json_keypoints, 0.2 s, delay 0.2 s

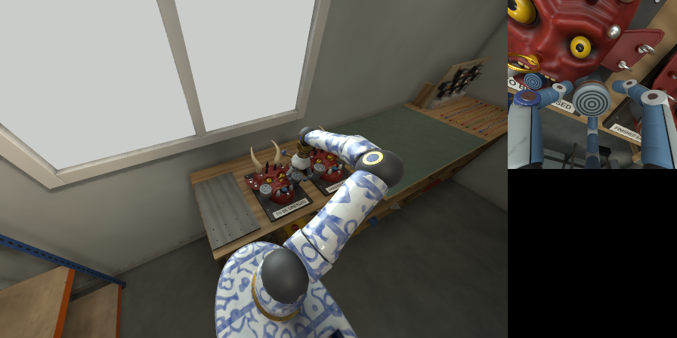R 408 -367 953, 1 -1 -100, -3 -100 1, 67, tips 0 -41 146, 36 21 147, -36 21 146. Base. Camera 10 112 1611, 60 -34 -72, -49 -87 0
{"arm": {"points": [406.9, -365.9, 1072.5, 408.8, -323.2, 952.2, 406.5, -410.2, 952.8], "thumb": [0.0, -41.3, 146.1], "index": [36.3, 20.9, 146.5], "middle": [-35.6, 21.2, 146.2]}, "base": [0.0, 0.0, 0.000]}

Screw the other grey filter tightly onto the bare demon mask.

{"arm": {"points": [407.7, -366.2, 1072.4, 376.4, -337.1, 952.1, 439.6, -396.8, 952.7], "thumb": [0.0, -41.2, 146.1], "index": [36.1, 20.7, 146.5], "middle": [-35.8, 21.2, 146.2]}, "base": [0.2, -0.2, 0.000]}
